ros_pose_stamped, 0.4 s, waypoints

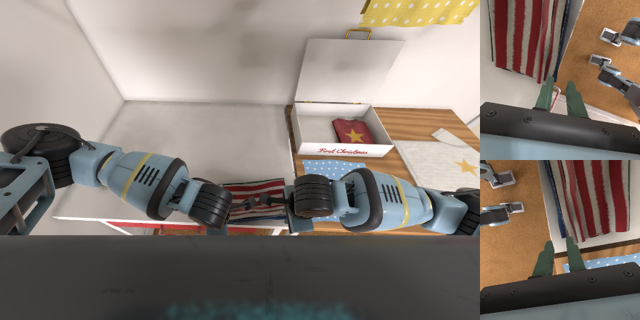R 324 -142 190, 14 1 -99, 99 7 14, 22. L 305 57 188, 14 1 -99, -99 -7 -14, 22. Base. Head 0 55. Camera 144 0 736, 57 0 -82, 0 -100 0
right_pose: {position: {x: 0.3245, y: -0.1418, z: 0.1896}, orientation: {x: 0.681, y: 0.729, z: 0.050, w: 0.049}}
right_gripper: {position: 0.0216}
left_pose: {position: {x: 0.3053, y: 0.0571, z: 0.1877}, orientation: {x: -0.730, y: 0.680, z: -0.049, w: 0.052}}
left_gripper: {position: 0.0217}
base: {forward: 0.0000, left: 0.0000, turn_left: 0.000}
head: {pan: 0.000, tilt: 0.959}

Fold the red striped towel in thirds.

right_pose: {position: {x: 0.3205, y: -0.1421, z: 0.2219}, orientation: {x: 0.681, y: 0.729, z: 0.050, w: 0.049}}
left_pose: {position: {x: 0.3019, y: 0.0562, z: 0.2206}, orientation: {x: -0.730, y: 0.680, z: -0.049, w: 0.053}}
base: {forward: 0.0001, left: 0.0002, turn_left: 0.000}
head: {pan: 0.000, tilt: 0.957}
